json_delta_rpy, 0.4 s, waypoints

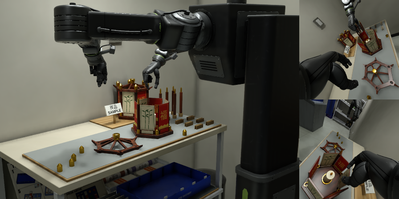R 556 -37 219, -14 3 -99, 12 99 1, 15, tips 13 20 104, 13 58 105, 5 36 63, -8 33 55, -18 33 50. L 450 275 285, 0 -1 -100, -76 65 0, 43, tips 12 -11 104, 20 -67 105, 6 -67 105, -8 -34 55, -18 -33 50. Base. Camera -704 883 507, 79 -57 -22, -58 -81 0

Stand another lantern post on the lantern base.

{"right": {"position": {"x": 51.2, "y": -134.4, "z": 0.8}, "rotation": {"roll": -0.2, "pitch": 0.2, "yaw": -28.2}, "thumb": {"thumb_x": -0.1, "thumb_y": -0.1, "thumb_z": 0.0}, "index": {"index_x": -0.1, "index_y": -0.5, "index_z": 0.0}, "middle": {"middle_x": 0.0, "middle_y": 0.1, "middle_z": -0.4}, "ring": {"ring_x": 0.0, "ring_y": 0.0, "ring_z": -0.5}, "little": {"little_x": 0.3, "little_y": -0.8, "little_z": -0.6}}, "left": {"position": {"x": -0.2, "y": -0.1, "z": 0.0}, "rotation": {"roll": 0.1, "pitch": 0.0, "yaw": 0.0}, "thumb": {"thumb_x": 0.4, "thumb_y": -0.3, "thumb_z": -0.1}, "index": {"index_x": 0.0, "index_y": -0.1, "index_z": 0.0}, "ring": {"ring_x": 0.0, "ring_y": 0.0, "ring_z": 0.1}, "little": {"little_x": 0.2, "little_y": 0.0, "little_z": 0.1}}}
